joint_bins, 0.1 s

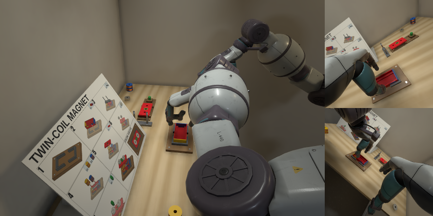R joints 14 40 17 130 53 -90 -1, 514 -384 153, 0 0 -100, 94 33 0, 119, tips 21 -14 152, 30 130 154, 6 130 155. L joints 82 11 -87 101 30 -95 95, 632 -187 80, -1 -3 -100, -99 -15 1, 38, tips 21 -18 153, 21 -98 155, 9 -55 92. Torso joints 525. Base. Camera 523 478 570, 22 -81 -54, -96 -27 0

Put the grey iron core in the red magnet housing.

128 128 128 128 128 128 128 255 128 128 128 128 128 128 128 128 128 129 127 129 125 129 129 126 88 128 131 128 128 125 128 128 128 128 128 128 128 128
